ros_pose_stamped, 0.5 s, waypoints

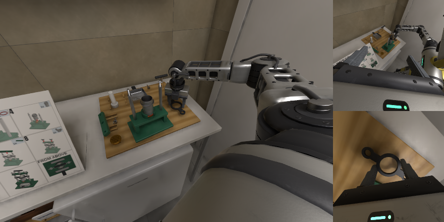R 443 -435 49, 8 -13 -99, -85 -52 0, 65. L 357 214 558, 25 -83 -49, -96 -29 0, 110. Base. Head -42 43. Camera 102 -56 471, 54 -49 -68, -67 -74 0
right_pose: {position: {x: 0.4431, y: -0.4352, z: 0.0494}, orientation: {x: 0.869, y: -0.488, z: 0.067, w: 0.037}}
right_gripper: {position: 0.0648}
left_pose: {position: {x: 0.3569, y: 0.2140, z: 0.5575}, orientation: {x: 0.696, y: -0.513, z: 0.404, w: 0.300}}
left_gripper: {position: 0.1100}
base: {forward: 0.0000, left: 0.0000, turn_left: 0.000}
head: {pan: -0.732, tilt: 0.750}

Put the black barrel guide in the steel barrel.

right_pose: {position: {x: 0.4794, y: -0.3873, z: 0.1645}, orientation: {x: 0.973, y: -0.218, z: 0.073, w: 0.015}}
right_gripper: {position: 0.0551}
left_pose: {position: {x: 0.3567, y: 0.2143, z: 0.5575}, orientation: {x: 0.696, y: -0.513, z: 0.404, w: 0.299}}
